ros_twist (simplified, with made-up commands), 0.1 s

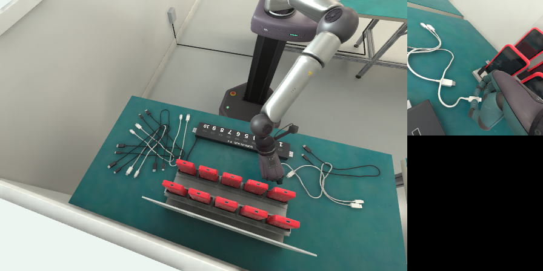R 722 165 20, -4 15 -99, 83 56 5, 1, tips 17 34 107, 18 57 110, 7 45 63, -10 43 56, -22 42 51. Base. Camera 985 17 754, -41 -21 -89, -35 93 -6

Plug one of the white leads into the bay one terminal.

twist: {linear: {x: 0.001, y: 0.000, z: -0.052}, angular: {x: 0.00, y: 0.00, z: 0.00}}
gripper: {position: 0.000}
thumb: {thumb_x: 0.000, thumb_y: 0.000, thumb_z: 0.000}
index: {index_x: 0.000, index_y: 0.000, index_z: 0.000}
middle: {middle_x: 0.000, middle_y: 0.000, middle_z: 0.000}
ring: {ring_x: 0.000, ring_y: 0.000, ring_z: 0.000}
little: {little_x: 0.000, little_y: 0.000, little_z: 0.000}
cmd_vel: {linear: {x: 0.000, y: 0.000}, angular: {z: 0.00}}
